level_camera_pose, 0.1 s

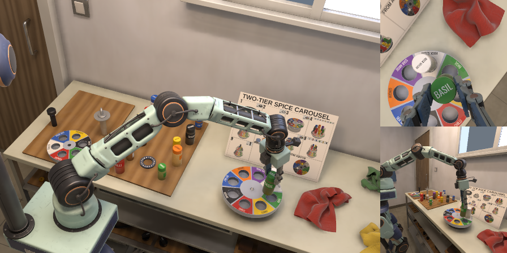R 380 1109 938, 18 98 12, 54 0 -84, 40. Base. Camera 1302, 4 68 73, 100 -6 0
R595777485518598512554500416040 B500500500

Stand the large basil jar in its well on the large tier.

R599782484520597513554500416032
